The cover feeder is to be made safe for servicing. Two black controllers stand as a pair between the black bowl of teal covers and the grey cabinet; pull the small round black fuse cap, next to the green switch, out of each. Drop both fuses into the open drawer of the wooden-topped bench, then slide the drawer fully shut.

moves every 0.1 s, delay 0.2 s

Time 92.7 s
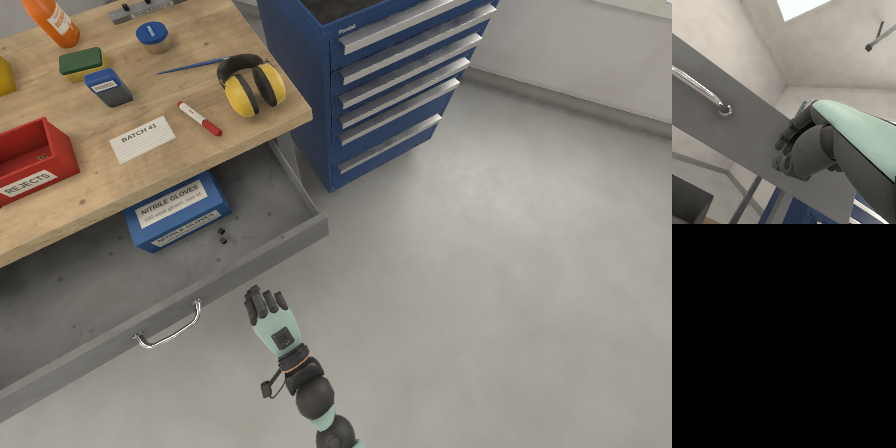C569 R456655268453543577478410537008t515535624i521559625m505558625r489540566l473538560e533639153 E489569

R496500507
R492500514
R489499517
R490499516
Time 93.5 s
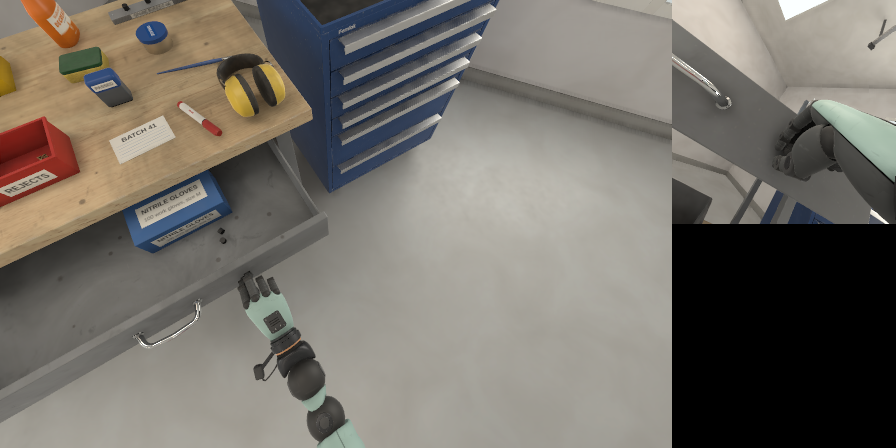C569 R451655276453543577478410537006t515535624i521556625m505557624r489540566l473538560e527643160 E489569

R477500537i500505502m500503502
R476500538i500506502
R476500538m500504502
R475500539i501506502
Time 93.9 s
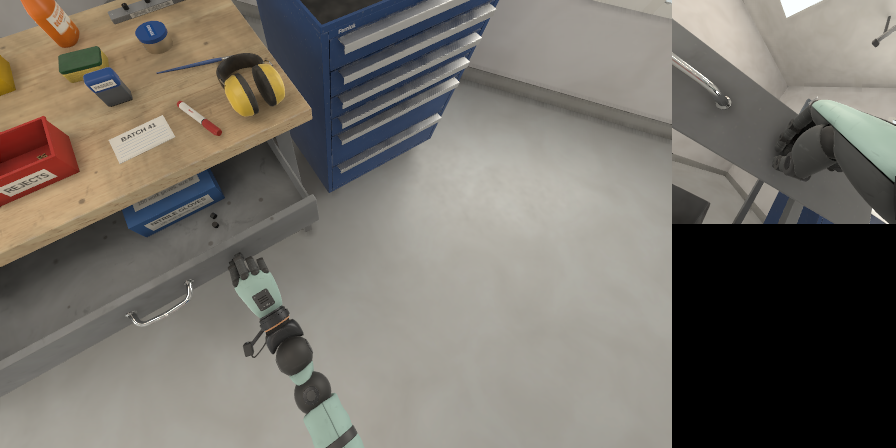C569 R443655288453543577478410537006t515535624i521555624m505556624r489540566l473538560e520647171 E489569

R475500539i501507502
R475499539
R475499538m500503502
R476499538i501507502
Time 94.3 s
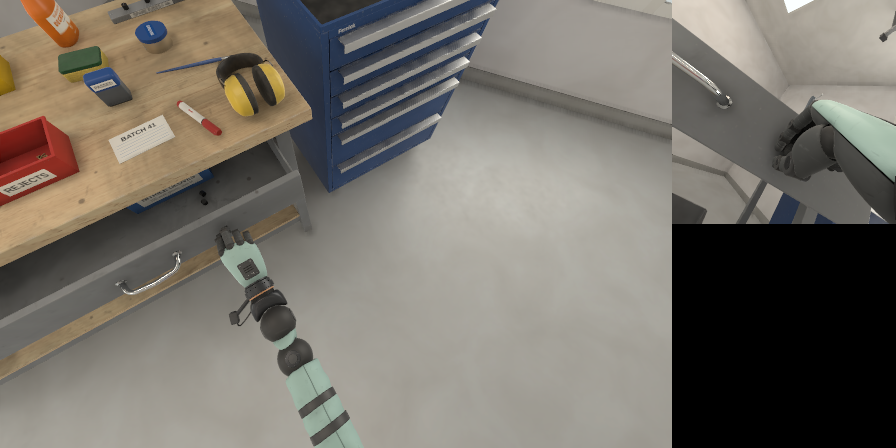C569 R434656304453543577478410537007t515535624i521557625m505558625r489540566l473538560e510649187 E489569

R476499537
R476499537i501507501
R478499533i501507501
R481499529i501507501m500503501
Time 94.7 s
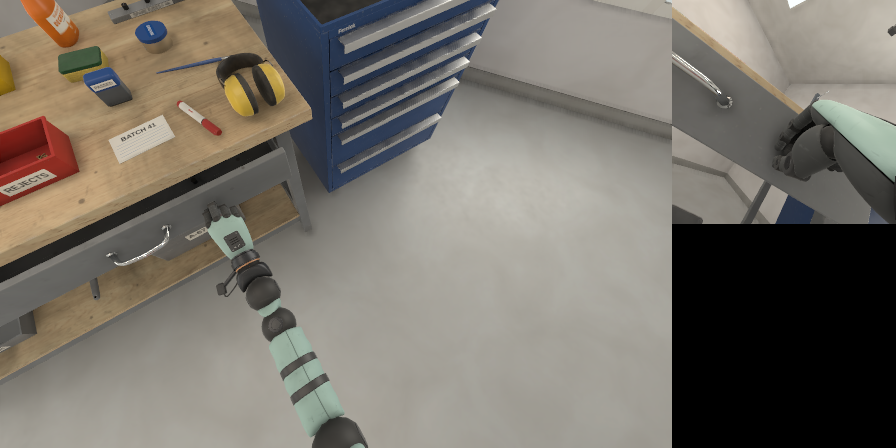C569 R424656319453544577478410537008t515535624i521557625m505558626r489540566l473538560e500647203 E489569

R484499523
R487499520
R488498516m500502500
R490498514
